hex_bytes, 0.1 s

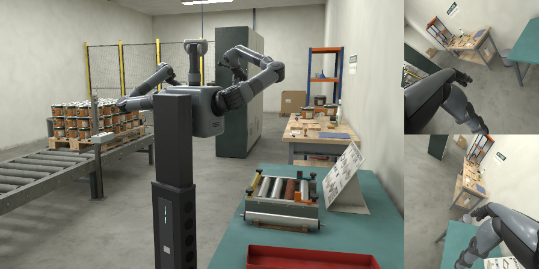R 226 115 2068, 0 100 -1, 67 1 74, 96, tips 17 -13 122, 29 106 123, 6 107 125, -13 40 67. L -162 178 2227, 0 100 -1, -67 -1 -74, 96, tips 17 13 122, 29 -106 123, 6 -107 125, -13 -41 67. Base. Camera 666, 0 19 98, 100 1 0

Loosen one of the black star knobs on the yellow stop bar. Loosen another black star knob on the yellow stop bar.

8017FB7FE8008008000008008008008008008008008008008008008008008047FF8008008000008008008008008008008008008008008008007FA8007D0
